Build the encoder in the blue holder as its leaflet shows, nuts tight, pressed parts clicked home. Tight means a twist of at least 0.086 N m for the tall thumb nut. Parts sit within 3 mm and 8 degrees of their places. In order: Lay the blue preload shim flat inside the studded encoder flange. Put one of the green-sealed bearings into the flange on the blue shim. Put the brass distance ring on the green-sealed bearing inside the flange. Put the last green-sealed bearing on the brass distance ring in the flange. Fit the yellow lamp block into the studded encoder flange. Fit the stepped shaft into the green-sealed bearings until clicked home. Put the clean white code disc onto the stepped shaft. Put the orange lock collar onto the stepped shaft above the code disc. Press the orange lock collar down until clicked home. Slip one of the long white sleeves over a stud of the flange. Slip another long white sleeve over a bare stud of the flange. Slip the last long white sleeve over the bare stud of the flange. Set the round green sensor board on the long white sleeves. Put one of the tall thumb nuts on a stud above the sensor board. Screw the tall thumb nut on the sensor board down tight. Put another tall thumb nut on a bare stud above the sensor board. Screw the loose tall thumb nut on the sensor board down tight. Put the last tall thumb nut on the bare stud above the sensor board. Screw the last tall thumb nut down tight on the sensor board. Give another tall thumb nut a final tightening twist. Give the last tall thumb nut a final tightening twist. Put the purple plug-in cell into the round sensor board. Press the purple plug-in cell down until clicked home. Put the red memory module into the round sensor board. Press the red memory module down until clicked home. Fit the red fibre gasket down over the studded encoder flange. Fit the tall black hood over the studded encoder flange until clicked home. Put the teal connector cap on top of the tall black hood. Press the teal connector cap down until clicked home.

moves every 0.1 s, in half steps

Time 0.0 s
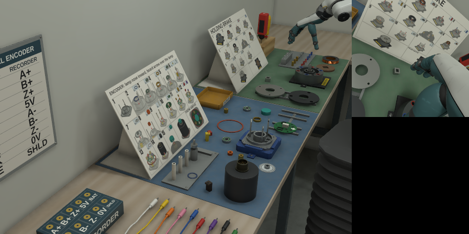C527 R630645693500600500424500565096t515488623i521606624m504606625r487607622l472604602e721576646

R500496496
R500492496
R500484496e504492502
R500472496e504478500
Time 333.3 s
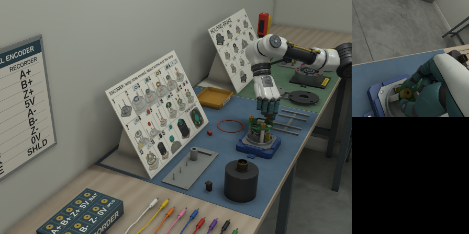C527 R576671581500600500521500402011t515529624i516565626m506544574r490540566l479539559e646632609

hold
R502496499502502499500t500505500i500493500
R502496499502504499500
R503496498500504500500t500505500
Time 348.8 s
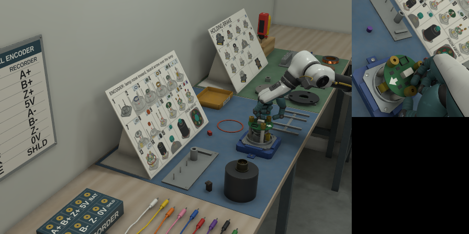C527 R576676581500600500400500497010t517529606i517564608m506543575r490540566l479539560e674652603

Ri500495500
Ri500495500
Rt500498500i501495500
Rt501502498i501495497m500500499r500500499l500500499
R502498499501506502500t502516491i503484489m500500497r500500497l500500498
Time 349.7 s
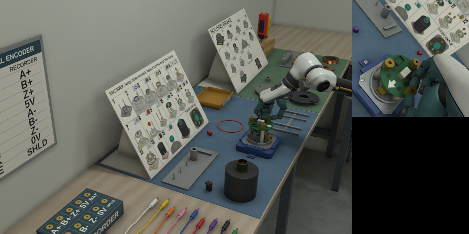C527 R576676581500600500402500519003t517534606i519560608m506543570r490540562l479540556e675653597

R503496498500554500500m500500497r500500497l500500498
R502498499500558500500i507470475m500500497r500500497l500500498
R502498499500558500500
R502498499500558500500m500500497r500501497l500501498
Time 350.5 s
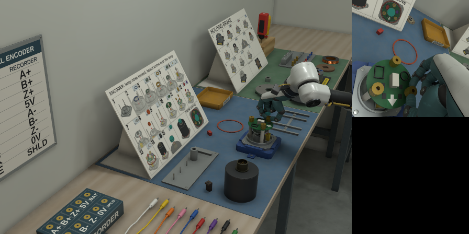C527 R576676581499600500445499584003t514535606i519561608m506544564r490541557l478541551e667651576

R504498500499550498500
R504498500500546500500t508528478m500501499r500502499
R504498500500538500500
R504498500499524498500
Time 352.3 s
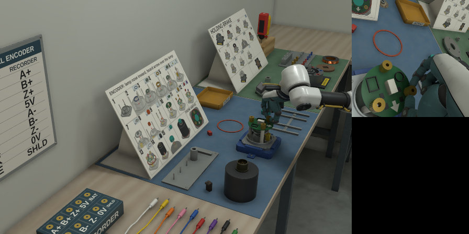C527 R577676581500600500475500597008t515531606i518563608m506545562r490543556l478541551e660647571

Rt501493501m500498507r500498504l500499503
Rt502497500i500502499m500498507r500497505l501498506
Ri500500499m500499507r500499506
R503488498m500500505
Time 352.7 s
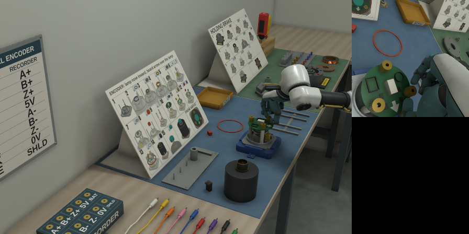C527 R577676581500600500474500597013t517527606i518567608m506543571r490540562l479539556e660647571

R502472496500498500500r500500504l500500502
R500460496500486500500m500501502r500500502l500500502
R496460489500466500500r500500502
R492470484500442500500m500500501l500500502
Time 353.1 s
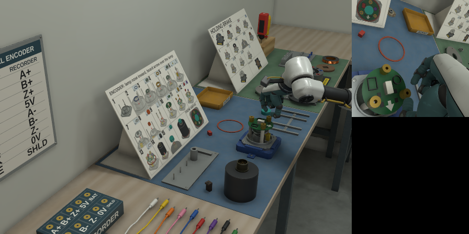C527 R576669580500600500459500591014t517527606i518567607m506544574r490541565l479539558e660647571

R489484478500422500500
R488494477499410503500
R487498475499406503500
R486498473500404500500
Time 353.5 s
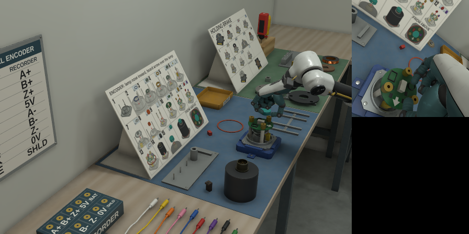C527 R573668575500600500412500548013t517527606i518567607m506543574r490541566l478539560e667651577

R486498473500404500500
R486500473500408500500
R486502476498412501500
R490508480498426501500
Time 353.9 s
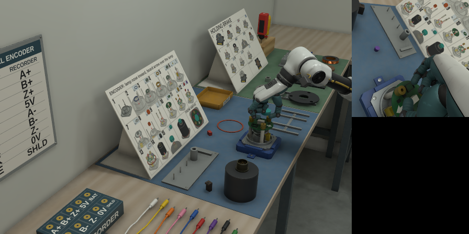C527 R570669570500600501400500492013t517527606i518567607m506543574r490541566l478539560e666651588

R494518487498452501500
R498520492498476501500
R500512496
hold
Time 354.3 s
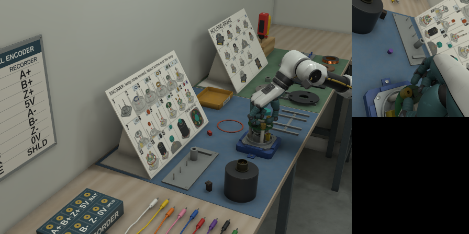C527 R569673569499600500405499469013t517527606i518567607m506543574r490541566l478539560e665650593

hold
hold
R503500498
R503506498501500497500
R503510498
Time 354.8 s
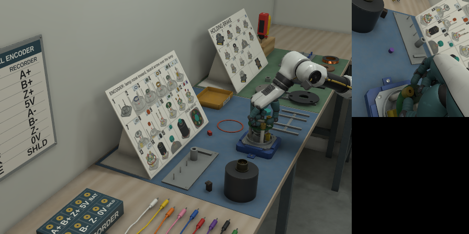C527 R569674569500600500405500470013t517527606i518567607m506543574r490541566l478539560e666650593

R502508499
R503506498
R503502498
R502500499
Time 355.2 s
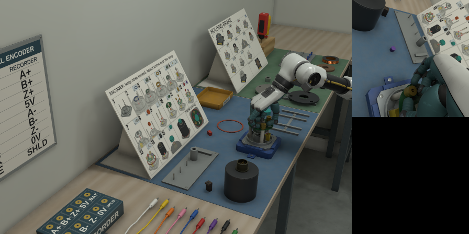C527 R569676568501600500405501469013t517527606i518567607m506543574r490541566l478539560e666650593

R502498499
hold
hold
Rt501505500i500495500
hold
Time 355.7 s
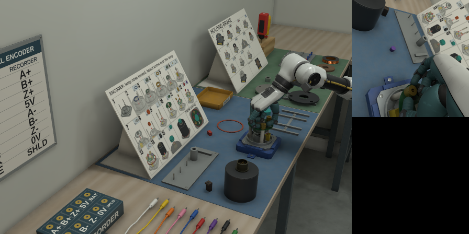C527 R569676569501600500405501469010t517529606i518565608m506543574r490541566l478539560e666650593

Ri500495500
Ri500495500
Rt500501500i501495500
R502496499501502502500t500498500i500499500
R503498498501506502500t501510495i502489494m500500499r500500499l501500499
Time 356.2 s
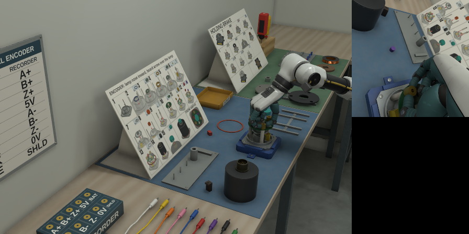C527 R569676568501600500405501470006t518532607i518561608m506543574r490541566l478539560e666650593

R503498498500514500500t503522487i505479485m500500497r500500497l501500497
R504496500500526500500t504529480i507473477
R504496500500538500500t504526482i507474479m500500497r500500497l501500497
R504496500500548500500t504528480i507472477m500500497r500500497l501500498
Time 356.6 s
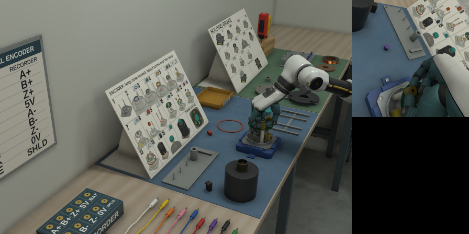C527 R569676568500600500401500487004t517534606i518561608m506543571r490540563l479539557e668652588

R504496500500554500500t505529479i507470476m500500497l500500498
R503498501500558500500m500500497r500500497l500500498
R503498501502558499500t506527480i507471476m500500497l500500498
R503498501502560499500t507523483i506473480m500500497r500501497l500501498
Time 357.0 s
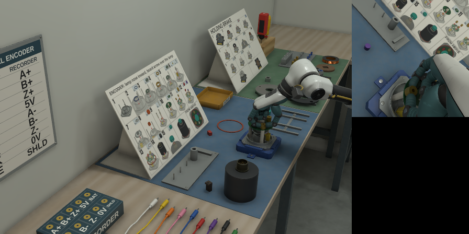C527 R570676568500600500403500526003t515535606i519561608m506543567r490540559l479539554e668652578

R504498502500560500500t507524482i506472479m500500497l500501498
R505498501500556500500t508527479i507471476m500500497r500501498l500501498
R505498501502554499500t507528478i507470475m500501498
R504498500502552499500r499501499l500501499
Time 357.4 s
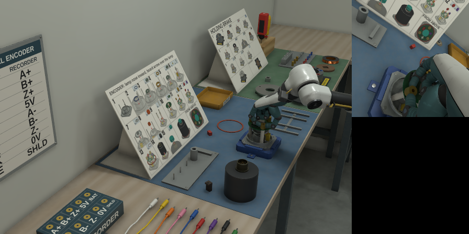C527 R570676568500600500419500558003t515535606i519561608m507544564r490541557l479541552e665649569

R504498500500550500500m500501499r499501499
R505496501500546500500t508528478
R505496501500540500500
R505498501500524500500
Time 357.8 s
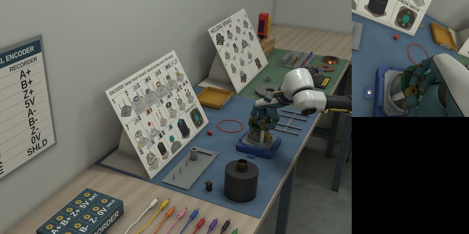C527 R569676568499600500445499584003t513535606i519561608m506545563r490542556l478541551e660646564

R505498501499510498500
hold
hold
Rt508523484i504475482
Rt503508496i501490496
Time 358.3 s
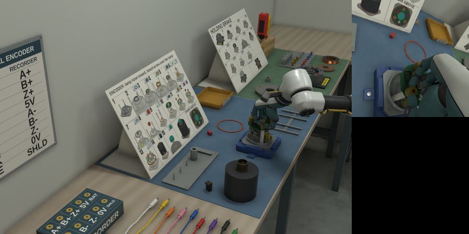C527 R569676568500600500449499586003t513535606i519561608m506545563r490542556l478541551e660645563

Rt500499500i500501500
R507498500t500497500i500504500
Rt499495501i499506500
Rt502493500i499506499m500499505r500500503l500500503
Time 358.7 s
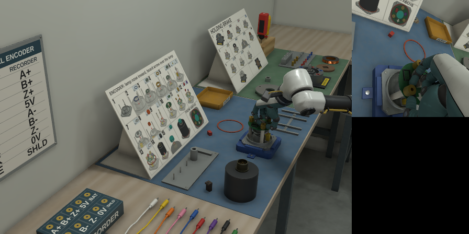C527 R570676568500600500449500586009t512531607i519565608m506545563r490542556l478541551e660645563

Rt503495500i498503499m500499506r500499504l500499503
Rt504498500m500501507r500498507l501498506
R503494501m500500506
R503480501500498500500i499501500m500500505r500499505l500500503
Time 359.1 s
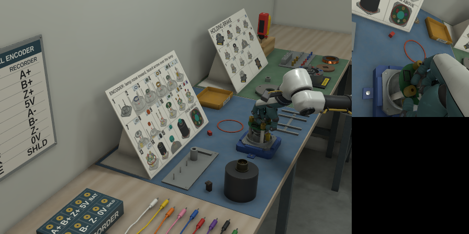C527 R570675568500600500449500586014t516527607i517567607m506544571r490540563l479539557e659645563

R503466501500494500500m500499504r500500502l500500502
R499458503500474500500i500500501r500500502
R497464507500450500500i500499500
R493478511500428500500t501500500l501500501
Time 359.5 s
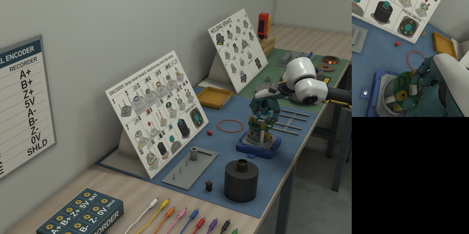C527 R569669569500600500434500575013t517527607i517567608m506543574r490540566l478539559e660646566

R492490514500416500500
R491494517498408501500
R492496514498406501500
R491496512500408500500
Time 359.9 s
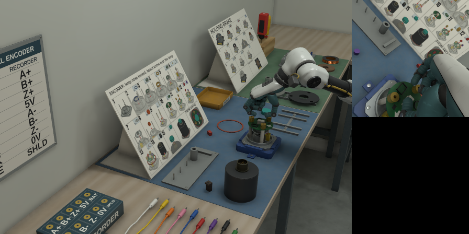C527 R567668573501600500401501513013t517527607i517567608m507543574r490540566l479539559e663650582

R491498512500406500500
R489496513498406501500
R492498514498406501500
R492498514497408499500
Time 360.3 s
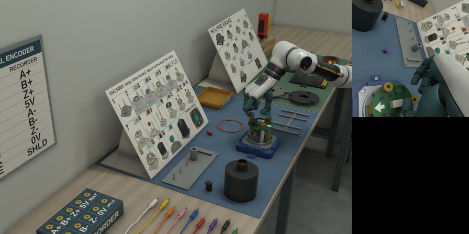C527 R565668576500600501414501448013t517527607i517567608m507543574r490540566l479539559e660645602

R490498515497408499500
R489496513497408499500
R489496513500406500500
R489500513500412500500
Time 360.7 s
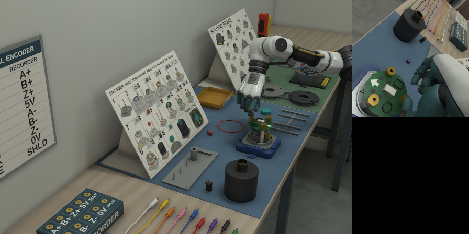C527 R562668579500600501464501407013t517527607i517567608m507543574r490540566l479539559e648634608

R491506512500420500500
R497514507498442501500
R501520502498468501500
R505514501500486500500
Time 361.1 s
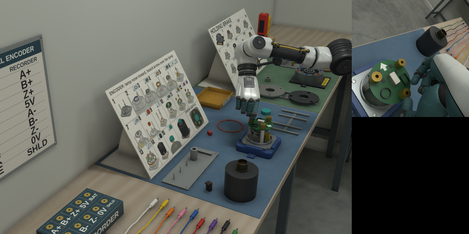C527 R561672580500600500498500400013t517527607i517567608m507543574r490540566l479539559e637626601

hold
R503496501
hold
hold
